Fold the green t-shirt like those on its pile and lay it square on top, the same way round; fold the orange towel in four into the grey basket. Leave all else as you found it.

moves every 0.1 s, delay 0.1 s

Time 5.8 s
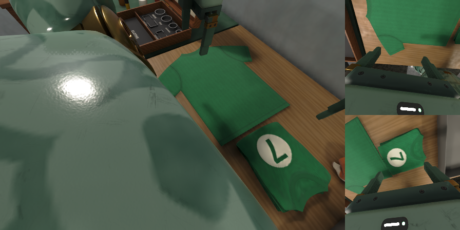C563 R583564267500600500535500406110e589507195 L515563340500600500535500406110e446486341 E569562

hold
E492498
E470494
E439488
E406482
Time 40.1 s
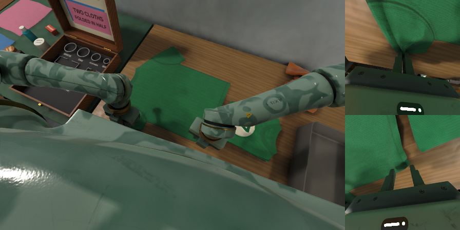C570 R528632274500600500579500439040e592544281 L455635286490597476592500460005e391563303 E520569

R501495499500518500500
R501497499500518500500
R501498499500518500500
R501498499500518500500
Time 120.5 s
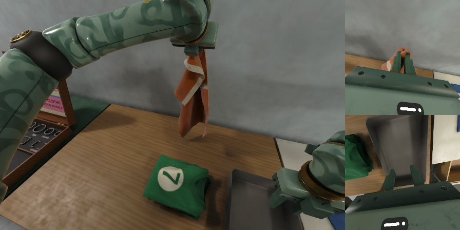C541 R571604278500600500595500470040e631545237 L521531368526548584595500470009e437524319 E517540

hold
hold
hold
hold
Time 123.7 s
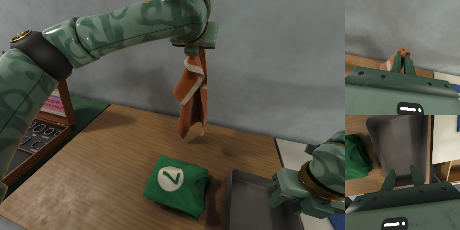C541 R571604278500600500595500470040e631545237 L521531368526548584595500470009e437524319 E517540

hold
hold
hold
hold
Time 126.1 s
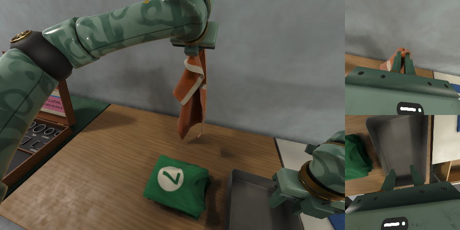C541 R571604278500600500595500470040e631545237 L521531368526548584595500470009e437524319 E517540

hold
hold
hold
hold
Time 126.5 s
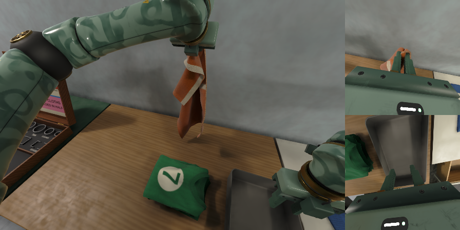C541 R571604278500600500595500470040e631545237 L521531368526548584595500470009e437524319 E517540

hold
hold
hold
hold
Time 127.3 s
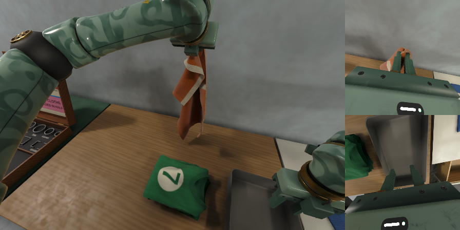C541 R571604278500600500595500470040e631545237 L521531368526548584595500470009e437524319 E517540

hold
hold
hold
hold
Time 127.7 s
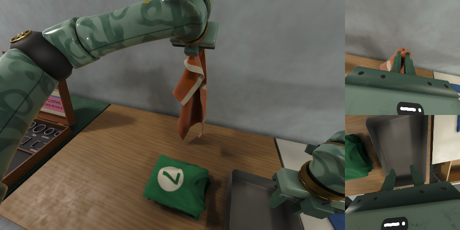C541 R571604278500600500595500470040e631545237 L521531368526548584595500470009e437524319 E517540

hold
hold
hold
hold
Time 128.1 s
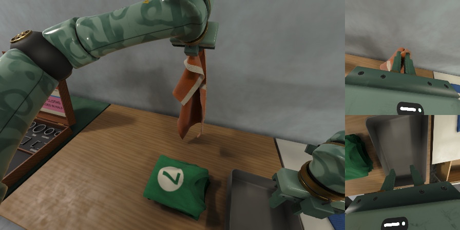C541 R571604278500600500595500470040e631545237 L521531368526548584595500470009e437524319 E517540

hold
hold
R499499501 L499495498501500499500
R497498502501500499504 L499490497502500499500
R496496504502500499500 L498485496503500499500
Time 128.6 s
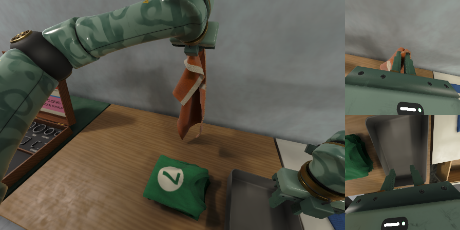C541 R571604279500600500595500470040e630545238 L521530367526547584595500470009e436523319 E517540

R495495505503500499504 L498481495503500499500
R494494505504500499500 L498477494503500499500
R493494505504500499504 L498475493503500499500
R493495506504500499500 L498475493504500499500
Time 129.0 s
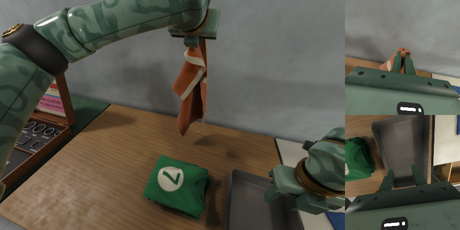C541 R569601281501600505595500470052e629544241 L520522365527543586595500470009e436519318 E517540

R493495506504500498504 L497475493504500499500
R493494506504500498500 L498475493504500499500
R492494506504500499503 L498475493503500498500
R493494506504500499500 L498476493503500498500
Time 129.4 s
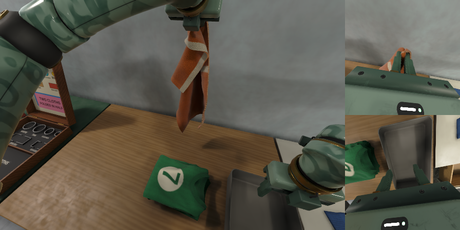C541 R566599284504599511595500470059e627543245 L519511363528538588595500470009e436515316 E517540

R494495505504500499500 L498479494503500499500
R496496503503500499500 L498484496503500499500
R497497502 L499489497
L500493498
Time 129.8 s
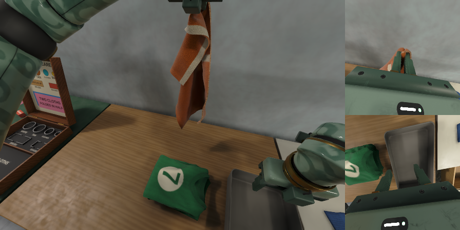C541 R564597286505599516595500470059e626542247 L519503361528534590595500470009e436512315 E517540

hold
R500500500
hold
hold
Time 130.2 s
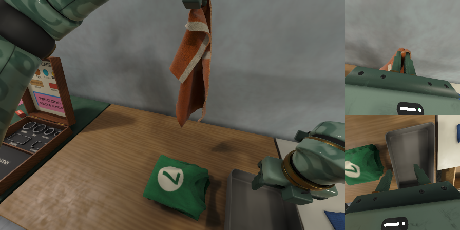C541 R563597286505599516595500470059e626542247 L519502360528534590595500470009e436511315 E517540

B500503500
B499510500
L498500499 B497517500
B496524500
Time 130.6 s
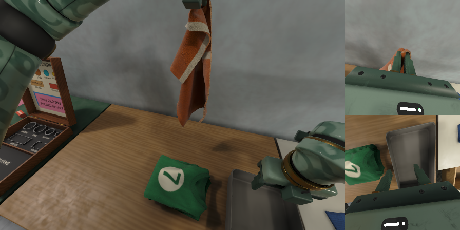C541 R563598286505599516595500470059e624542247 L519502360528534590595500470009e434511315 E517540

B496531500
B495537500
B494543500
B494547500
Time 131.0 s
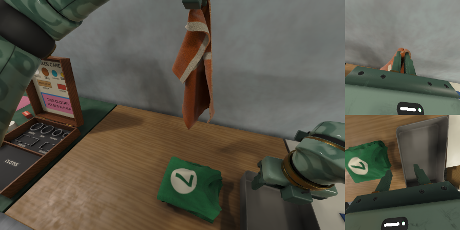C541 R563597286505599516595500470059e623542247 L519502360528534590595500470009e433511315 E517540

B493551499
B493554499
B492555500
B492556500
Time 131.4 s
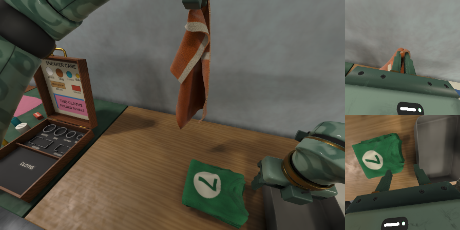C541 R563597286505599516595500470059e623542248 L519502360528534590595500470009e433511316 E517540

B492557500
B493556500
B493554500
B493550500
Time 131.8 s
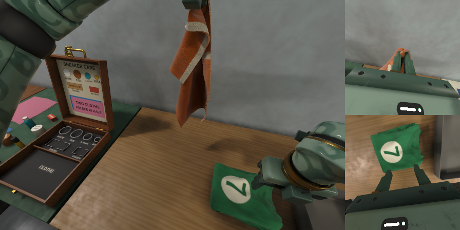C541 R564597286505599516595500470059e623542248 L519502360528534590595500470009e434511316 E517540

B493546500
B494541500
B495536500
B496530500
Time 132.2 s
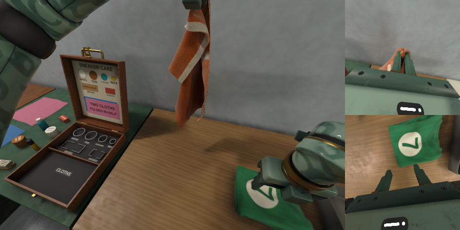C541 R564597286505599516595500470059e624542248 L519502360528534590595500470009e435511316 E517540

B497523500
B498515500
B499508500
hold
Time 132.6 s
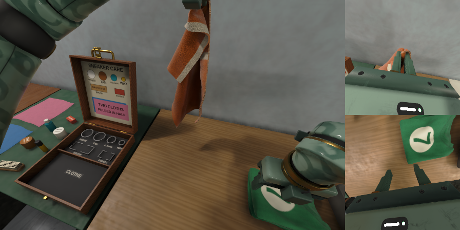C541 R564597286506599516595499470059e626542247 L519502360528534590595499470009e436511315 E517540

hold
hold
hold
hold
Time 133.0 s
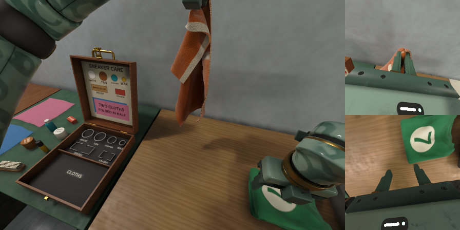C541 R563597286505599516595500470059e626542247 L519502360528534590595500470009e436511315 E517540

hold
R499500500500501501500
R497501500500502502500
R493503499499504504500e499501501
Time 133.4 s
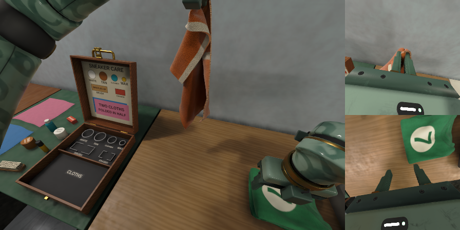C541 R563597286504599516595501469059e626543247 L519502360528534590595500470009e436511315 E517540

R489504499499506506500e499501502
R486505500499508508500e499503502
R483506499498511510500e497506503
R479507499496513512500e498506503
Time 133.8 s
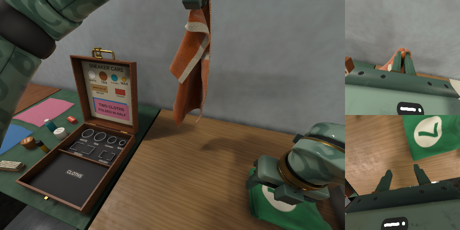C541 R558600286496599514591509459059e625544248 L519502360528534590595500470009e436511315 E517540

R476507498495515514500e498507503
R472507498494518516500e498508503
R469506498492520517500e498509503
R466504498490523519500e497510503
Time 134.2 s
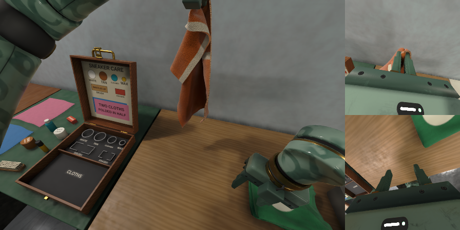C541 R547603286478597509574523437059e624547250 L519502360528534590595500470009e436511315 E517540

R464502498487526521500e498511502
R462500498484528522500e497512503
R460497500481530523500e496513503
R460494501478531524500e496514502
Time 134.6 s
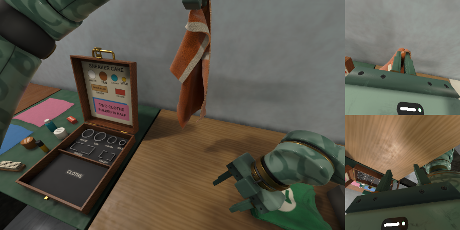C541 R531604285451587503535523409059e622552252 L519502360528534590595500470009e436511315 E517540

R461491503474532525500e496514502
R463488506471533525500e496515502
R465485510467534526500e495516502
R468484514464534527500e494516502
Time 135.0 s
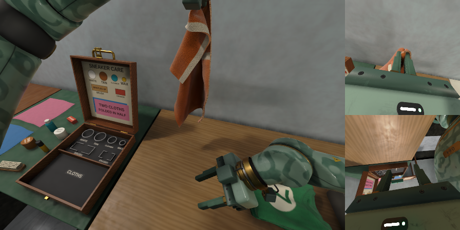C541 R514600288424565502485486402059e620558253 L519502360528534590595500470009e436511315 E517540

R472483517462533527500e494516501
R478484521460532527500e494516501
R483485525458531527500e494517500
R489487528458530528500e494517500
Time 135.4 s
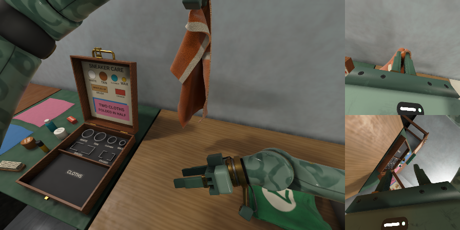C541 R503593296408535515463426444059e617565255 L519502360528534590595500470009e436511315 E517540

R494490531459529529500e494516499
R500494532459527529500e493516499
R505498533461526529500e493515499
R509503532462525529500e493515499
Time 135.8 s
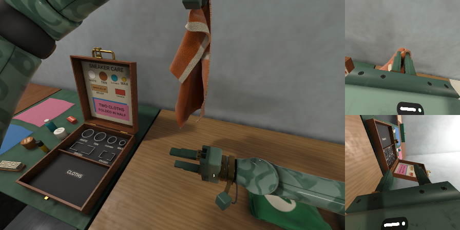C541 R502589310409512539492401512059e614572254 L519502360528534590595500470009e436512315 E517540

R512507530465523529500e493514499
R515510528468522528500e494513499
R518513525470521527500e494512499
R519515522473520526500e494511498
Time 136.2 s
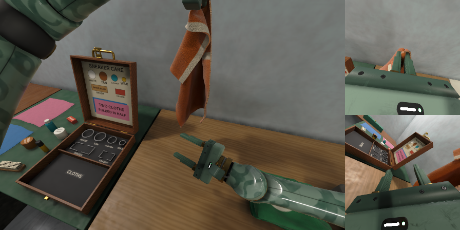C541 R507593323424503565542427553059e611577254 L519502360528534590595500470009e436511315 E517540

R519516519477518524500e494510498
R518517515480517522500e494509499
R517516512483516520500e495509499
R515515509485514517500e495508499
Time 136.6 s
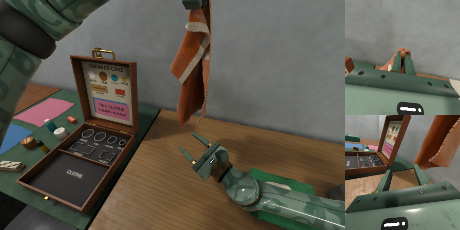C541 R515600331442504582577468556059e609581253 L519502360528534590595500470009e436512315 E517540

R513513507488511515500e496506499
R511511505491509512500e497505499
R509509503493508509500e497504499
R507506502495506506500e498503499
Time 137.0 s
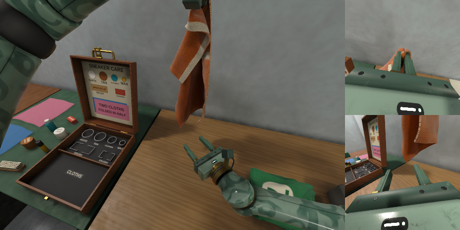C541 R521606334455508589589494546059e608584253 L519502360528534590595500470009e436511315 E517540

R504503501497503503500e499502500
Re500501500
R500500500
hold
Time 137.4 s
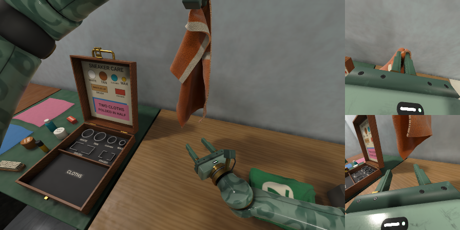C541 R522607334458509590591500542059e607584252 L519502360528534590595500470009e436511315 E517540

hold
R500499499
hold
hold
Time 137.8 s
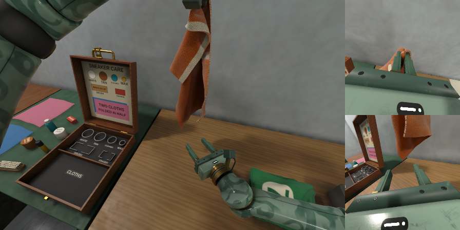C541 R522607334458509590591500542059e607584252 L519502360528534590595500470009e436511315 E517540

hold
hold
hold
hold
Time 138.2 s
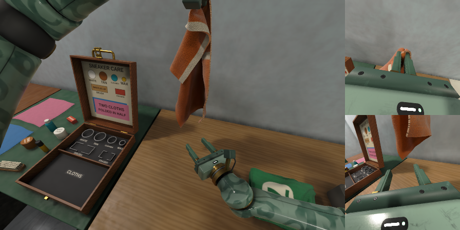C541 R522607334458509590591500542059e607584252 L519502360528534590595500470009e436511315 E517540

hold
R499500500504503492503
R498500501508507483506e490501509
R497500502511509475500
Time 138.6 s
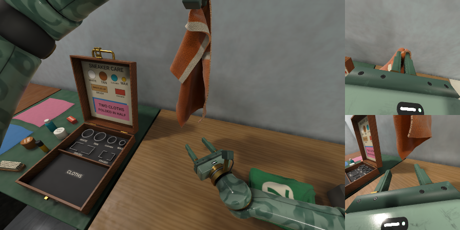C541 R522607334464509593592486537065e605585254 L519502360528534590595500470009e436511315 E517540

R497500503514511470503
R497500503515512468500e478509512
R497500503514512468500
R497500503514512468500
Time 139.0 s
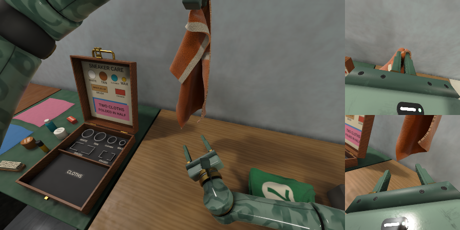C541 R521608336482501598578439514068e596588259 L519502360528534590595500470009e436511315 E517540

R497500502514511467504
R497499502511508465500e483498512
R497499503507505464500
R497500503504504464500
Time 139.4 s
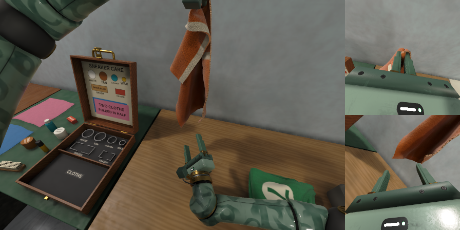C541 R520608337492490599537407494072e589588264 L519502360528534590595500470009e436511315 E517540

R497500503503504464500e494487513
R497500503502504463500
R498500503502504463504
R497500502503503463500e493485513
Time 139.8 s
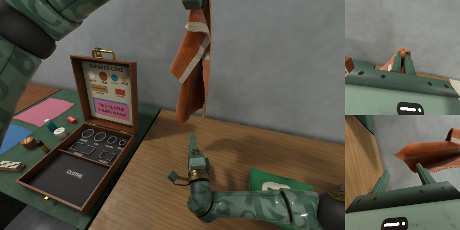C541 R518608339493491599482402490076e586583269 L519502360528534590595500470009e436511315 E517540

R498500503503503462500
R497500503503504463500
R497500503503504463500e489485512
R497500503503504463500
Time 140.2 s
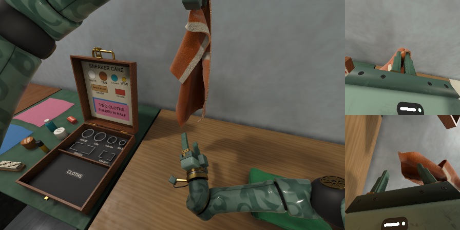C541 R517608340492490599431428488076e582576275 L519502360528534590595500470009e436511315 E517540

R497500503503504463500
R497500503502504463500e488484511
R497499503502503463500
R497500503503503463500e491490507
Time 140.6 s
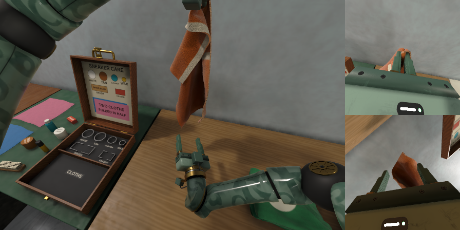C541 R516608342492491599403477490076e577569279 L519502360528534590595500470009e436511315 E517540

R497500503503504463500
R497500503503504463500e494498502
R497500503503504463500e498502499
R497500503503504463500e499503499
